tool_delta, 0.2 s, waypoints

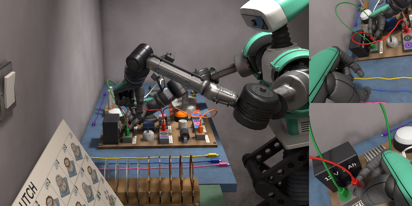R -99 544 1493, -46 68 -57, -73 7 68, 0, tips 18 37 124, 17 57 124, 7 45 63, -10 43 56, -22 41 51. L -63 425 1289, 8 100 4, 47 0 -88, 11, tips 15 -28 124, 15 -65 125, 6 -44 74, -10 -40 66, -21 -39 59. Base. Camera 591, 0 29 96, 100 2 0

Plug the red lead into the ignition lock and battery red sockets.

R490499511507497495500t500526489i504475488m500500501r500500500l501500501 L498500501500500500499t501500500i500500500m500500500r500500500l500500500 B500500500
